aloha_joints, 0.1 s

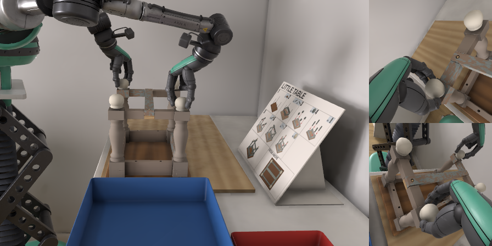R joints 110 65 -120 64 135 -97 -116, 439 -438 247, 0 -1 -100, -36 93 -1, 34, tips 16 22 125, 24 69 126, 6 73 126, -10 40 66, -21 39 60. L joints 98 -4 -97 97 70 -110 137, 373 -99 247, 0 0 -100, -77 -64 0, 34, tips 15 -22 125, 24 -72 126, 6 -70 125, -10 -40 66, -22 -39 59. Torso joints 322. Base. Camera 25 -1293 459, 43 86 -27, 90 -44 4
[1.713, -0.073, -1.695, 1.689, 1.225, -1.923, 2.399, 0.36, 0.015, -0.022, 0.125, 0.024, -0.072, 0.126, 0.006, -0.070, 0.125, -0.010, -0.040, 0.066, -0.022, -0.039, 0.059, 1.918, 1.139, -2.089, 1.119, 2.361, -1.686, -2.023, 0.35, 0.016, 0.022, 0.125, 0.024, 0.069, 0.126, 0.006, 0.073, 0.126, -0.010, 0.040, 0.066, -0.021, 0.039, 0.060, 0.322, 0.000, 0.000, 0.000]

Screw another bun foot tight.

[1.715, -0.070, -1.695, 1.694, 1.222, -1.918, 2.388, 0.35, 0.015, -0.021, 0.124, 0.023, -0.069, 0.126, 0.006, -0.069, 0.125, -0.010, -0.040, 0.066, -0.021, -0.039, 0.060, 1.916, 1.140, -2.088, 1.114, 2.364, -1.683, -2.017, 0.19, 0.016, 0.033, 0.122, 0.023, 0.064, 0.124, 0.006, 0.067, 0.124, -0.010, 0.040, 0.064, -0.021, 0.039, 0.059, 0.322, 0.000, 0.000, 0.000]
